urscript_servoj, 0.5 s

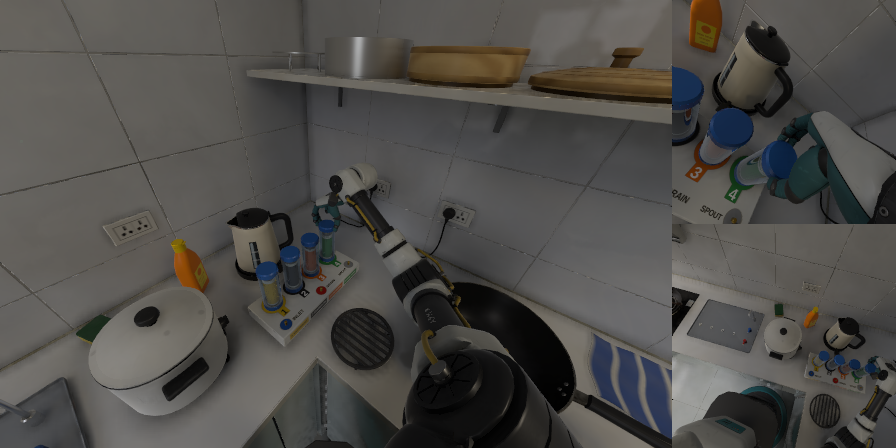R joints 36 49 85 54 -84 -13, 538 -507 1004, 0 -1 -100, 99 17 0, 50, tips 14 14 124, 24 79 126, 6 80 126, -9 41 57, -21 40 52. Torso joints 347. Base. Head -45 34. Camera 73 -69 1465, 56 -59 -58, -71 -71 2
servoj([0.6292, 0.8478, 1.4870, 0.9416, -1.4738, -0.2219])
rq_move(123)
set_thumb([0.014, 0.014, 0.124])
set_index([0.024, 0.079, 0.126])
set_middle([0.006, 0.080, 0.126])
set_ring([-0.009, 0.041, 0.057])
set_little([-0.021, 0.040, 0.052])
set_torso([0.347])
set_base([0.000, 0.000, 0.0000])
set_head([-0.7867, 0.5913])

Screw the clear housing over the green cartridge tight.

servoj([0.6654, 0.5457, 1.5338, 0.0359, -1.6855, 0.6851])
rq_move(162)
set_thumb([0.016, 0.035, 0.120])
set_index([0.023, 0.068, 0.124])
set_middle([0.006, 0.068, 0.123])
set_ring([-0.010, 0.042, 0.056])
set_little([-0.021, 0.042, 0.051])
set_base([0.000, 0.000, -0.0004])
set_head([-0.7855, 0.5916])
